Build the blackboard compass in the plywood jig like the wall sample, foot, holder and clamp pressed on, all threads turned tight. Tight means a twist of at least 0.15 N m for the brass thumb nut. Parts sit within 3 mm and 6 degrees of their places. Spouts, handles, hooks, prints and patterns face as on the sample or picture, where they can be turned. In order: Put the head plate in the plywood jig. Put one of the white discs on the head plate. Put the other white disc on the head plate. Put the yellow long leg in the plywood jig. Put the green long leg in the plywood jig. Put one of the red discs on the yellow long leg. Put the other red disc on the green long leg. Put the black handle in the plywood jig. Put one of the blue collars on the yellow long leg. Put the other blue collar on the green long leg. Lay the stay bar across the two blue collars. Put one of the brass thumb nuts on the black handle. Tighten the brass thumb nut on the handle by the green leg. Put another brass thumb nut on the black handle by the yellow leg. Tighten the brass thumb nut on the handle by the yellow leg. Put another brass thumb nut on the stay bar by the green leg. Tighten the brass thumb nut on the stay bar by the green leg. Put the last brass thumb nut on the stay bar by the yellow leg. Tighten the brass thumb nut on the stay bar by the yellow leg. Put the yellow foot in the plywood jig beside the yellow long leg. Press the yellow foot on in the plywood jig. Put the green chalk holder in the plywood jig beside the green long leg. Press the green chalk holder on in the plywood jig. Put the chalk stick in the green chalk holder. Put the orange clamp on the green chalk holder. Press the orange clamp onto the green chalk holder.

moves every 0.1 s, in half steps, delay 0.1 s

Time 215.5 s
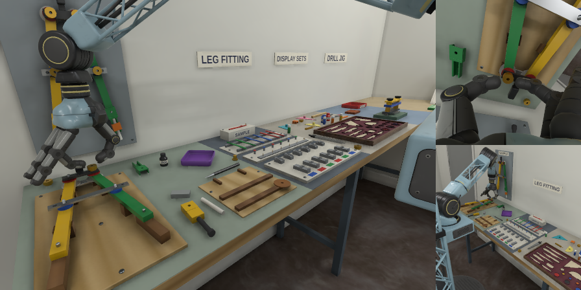C519 R412558388499600498446498416027t500474658i530625657m500523660r470622659e516437385

R500500500500408500500
R500502500500408500500e507526530
R500500500500408500500
R500500500500408500500
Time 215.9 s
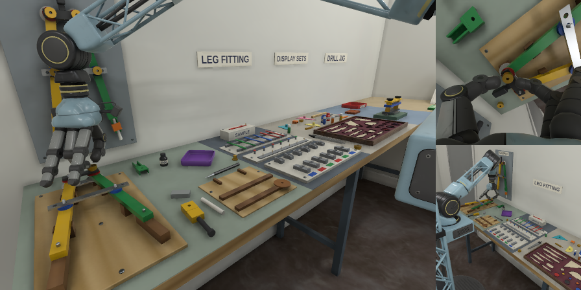C519 R412558388501600498510498400027t500474658i530625657m500523660r470622659e517441391

R503504500500410500500e507530530
R501506499499408501500e510540538
R501510501500404500500e512568554
R500510500500400500500e516592563
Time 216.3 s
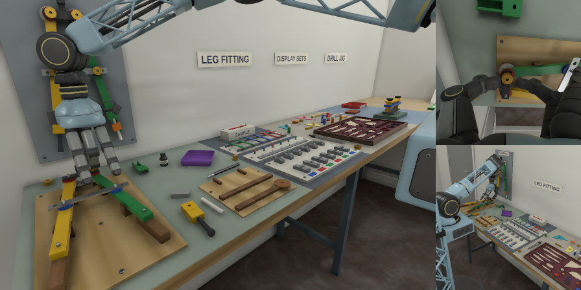C519 R412559388502600498569497428027t500474658i530625657m500523660r470622659e518448397

R500508503500420500500e515584554
R500504503500458500500e507548527
hold
R500500497
